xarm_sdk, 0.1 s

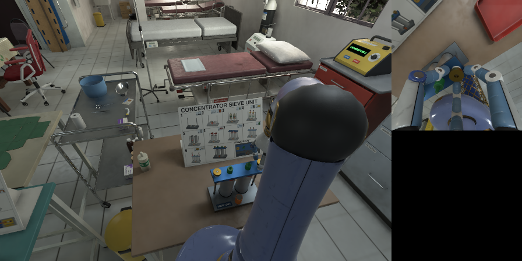R 374 -208 199, -1 0 -100, -93 -38 0, 33, tips 0 -25 146, 21 12 147, -22 12 147. Base. Camera 20 132 761, 71 -16 -69, -23 -97 0
arm.set_servo_cartesian([373.5, -207.8, 199.5, 179.8, 0.3, -67.9])
arm.set_gripper_position(199)
arm.move_thumb(0.0, -24.6, 146.5)
arm.move_index(21.1, 12.1, 146.9)
arm.move_middle(-21.7, 12.4, 146.6)
base.move(0.0, 0.0, 0.0)

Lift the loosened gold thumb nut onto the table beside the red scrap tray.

arm.set_servo_cartesian([373.7, -207.5, 199.2, 179.8, 0.3, -69.9])
arm.set_gripper_position(148)
arm.move_thumb(0.0, -21.3, 146.5)
arm.move_index(17.2, 9.8, 146.9)
arm.move_middle(-18.4, 10.8, 146.6)
base.move(0.2, -0.1, 0.0)
